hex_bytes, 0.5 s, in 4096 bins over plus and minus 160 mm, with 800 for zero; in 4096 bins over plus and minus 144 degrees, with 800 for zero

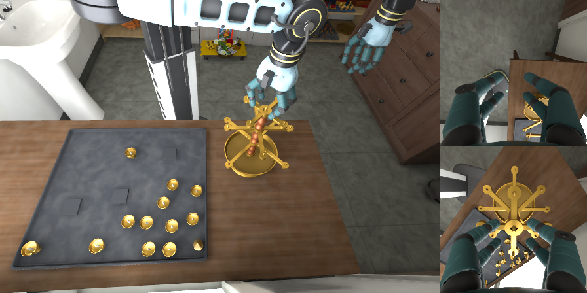R 140 382 367, 0 100 1, 73 1 -69, 43, tips 18 -29 131, 19 30 131, -19 29 131, -19 -30 131. L 445 388 558, 0 100 0, 9 0 -100, 32, tips 19 24 131, 19 -24 131, -19 -24 131, -19 24 131. Base. Camera 686, 4 85 52, 100 -5 0

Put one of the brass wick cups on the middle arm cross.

3267AB83A7FD8018679E8800800800800800800800800800800800800800800800800800800B67800800800800800800800800800800800800800800800
